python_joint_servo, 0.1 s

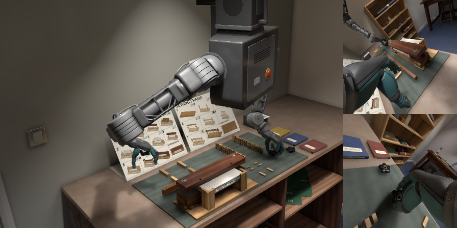R joints 37 70 -124 109 54 -55 -136, 3 -409 49, 0 0 -100, -96 -29 0, 34, tips 15 23 124, 24 71 126, 6 72 125, -10 40 61. L joints 44 60 -76 99 103 -69 -99, 362 245 201, 0 0 -100, 58 81 0, 87, tips 15 4 124, 23 -97 126, 6 -98 125, -10 -40 66. Torso joints 755. Base. Camera -661 1316 1059, 57 -72 -39, -80 -60 -6
right.servo_j([0.645, 1.214, -2.163, 1.900, 0.940, -0.951, -2.374])
right.gripper.move(0.034)
right.move_thumb(0.015, 0.023, 0.124)
right.move_index(0.024, 0.071, 0.126)
right.move_middle(0.006, 0.072, 0.125)
right.move_ring(-0.010, 0.040, 0.061)
left.servo_j([0.769, 1.049, -1.323, 1.734, 1.791, -1.206, -1.728])
left.gripper.move(0.087)
left.move_thumb(0.015, 0.004, 0.124)
left.move_index(0.023, -0.097, 0.126)
left.move_middle(0.006, -0.098, 0.125)
left.move_ring(-0.010, -0.040, 0.066)
torso.move(0.755)
base.move(0.000, 0.000, 0.000)

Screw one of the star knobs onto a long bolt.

right.servo_j([0.689, 1.305, -2.143, 2.051, 0.952, -1.029, -2.347])
right.gripper.move(0.019)
right.move_thumb(0.016, 0.042, 0.119)
right.move_index(0.022, 0.059, 0.122)
right.move_middle(0.006, 0.060, 0.121)
right.move_ring(-0.010, 0.041, 0.058)
left.gripper.move(0.086)
left.move_ring(-0.010, -0.040, 0.067)
